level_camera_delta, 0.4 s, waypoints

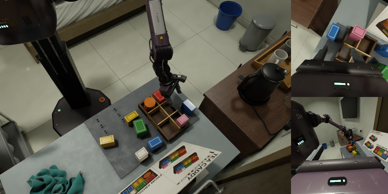R -508 538 394, 93 7 37, 36 11 -92, 110. L 173 887 498, 42 88 -23, -49 0 -87, 78. Base. Camera 1015, 2 87 49, 100 -2 0

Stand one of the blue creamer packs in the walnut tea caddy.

R501500500500500500500 L570511502508539511500 B500500500
